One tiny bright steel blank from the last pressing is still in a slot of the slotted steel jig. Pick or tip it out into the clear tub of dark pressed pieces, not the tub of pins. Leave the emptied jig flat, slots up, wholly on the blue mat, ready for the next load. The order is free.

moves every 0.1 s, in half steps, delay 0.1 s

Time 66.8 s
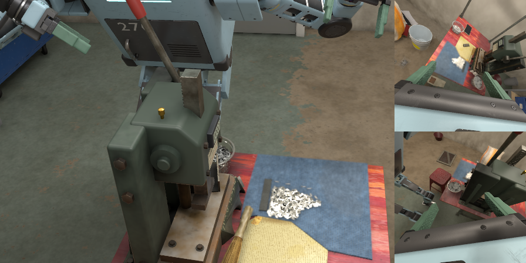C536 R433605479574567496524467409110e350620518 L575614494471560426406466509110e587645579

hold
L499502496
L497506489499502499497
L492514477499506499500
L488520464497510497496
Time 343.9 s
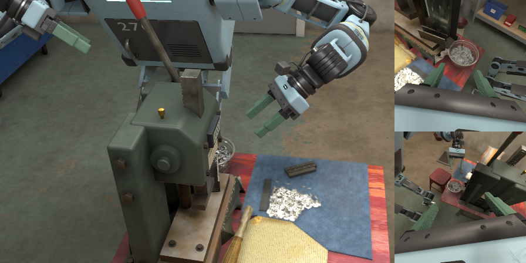C536 R433605479574567496524467409110e350620518 L520667483422561486483500598069e596640560

hold
hold
hold
hold
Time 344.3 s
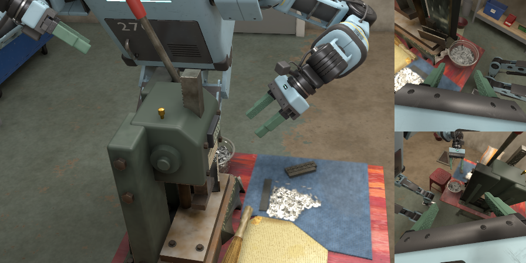C536 R433605479574567496524467409110e350620518 L520667483422561486483500598069e596640560

hold
hold
hold
hold
hold
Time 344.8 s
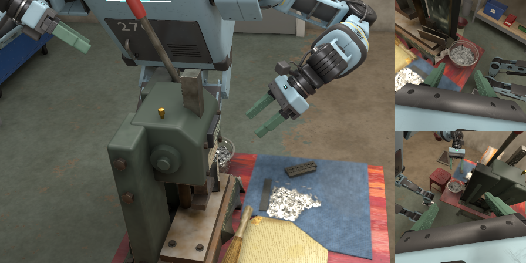C536 R433605479574567496524467409110e350620518 L520667483422561486483500598069e596640560

hold
hold
hold
hold
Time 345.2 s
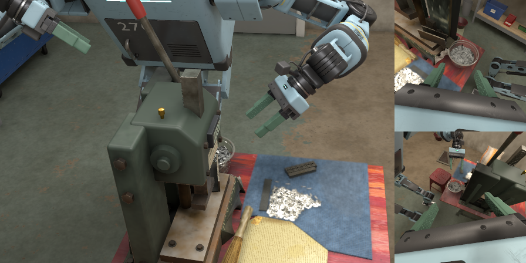C536 R433605479574567496524467409110e350620518 L520667483422561486483500598069e596640560

hold
hold
hold
hold
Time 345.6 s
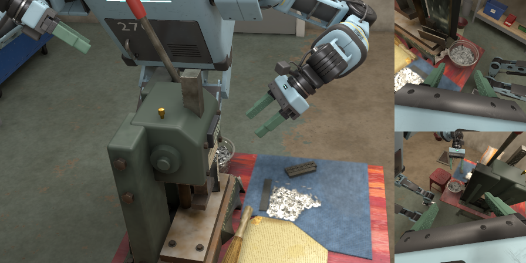C536 R433605479574567496524467409110e350620518 L520667483422561486483500598069e596640560

hold
hold
hold
hold
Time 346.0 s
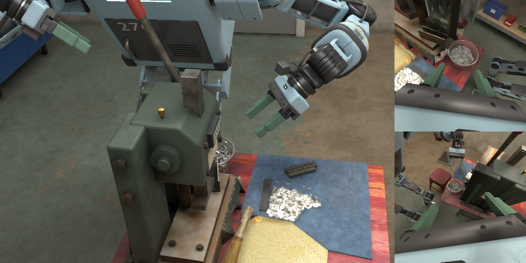C536 R433605479574567496524467409110e350620518 L520667483422561486483500598069e596640560

hold
hold
hold
hold
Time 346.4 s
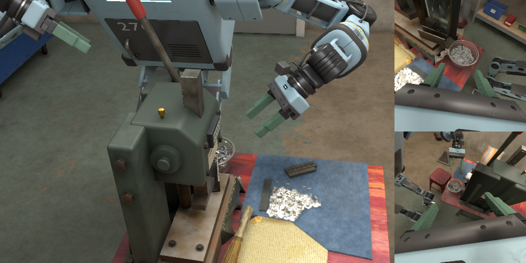C536 R433605479574567496524467409110e350620518 L520667483422561486483500598069e596640560

hold
hold
hold
hold
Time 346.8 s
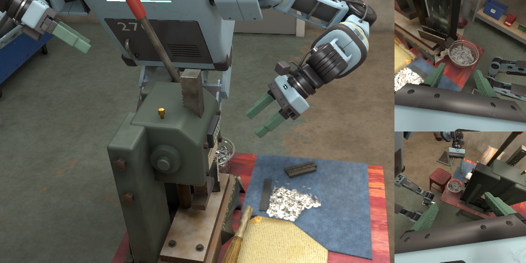C536 R433605479574567496524467409110e350620518 L520667483422561486483500598069e596640560

hold
hold
hold
hold
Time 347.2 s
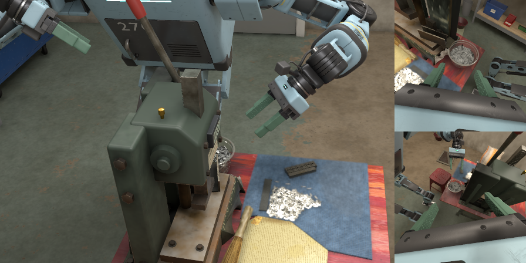C536 R433605479574567496524467409110e350620518 L520667483422561486483500598069e596640560

hold
hold
hold
hold
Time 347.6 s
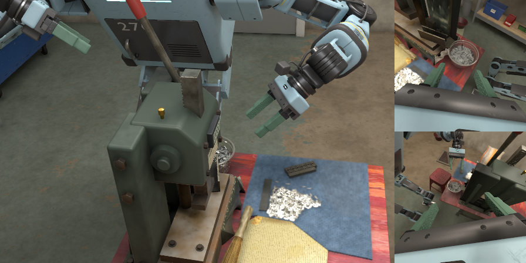C536 R433605479574567496524467409110e350620518 L520667483422561486483500598069e596640560

hold
hold
hold
hold
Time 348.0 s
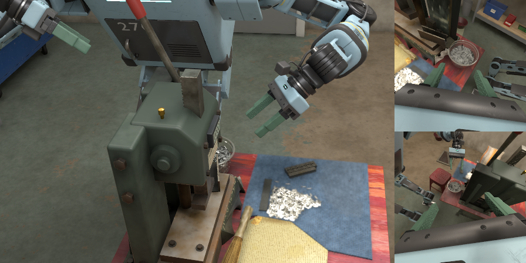C536 R433605479574567496524467409110e350620518 L520667483422561486483500598069e596640560

hold
hold
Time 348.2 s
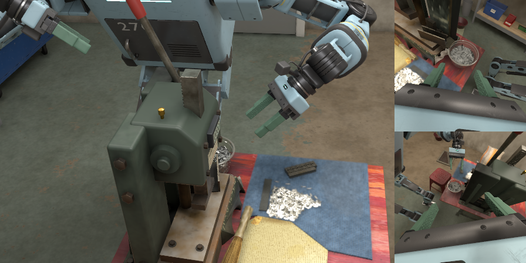C536 R433605479574567496524467409110e350620518 L520667483422561486483500598069e596640560

hold
hold
hold
hold
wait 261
done
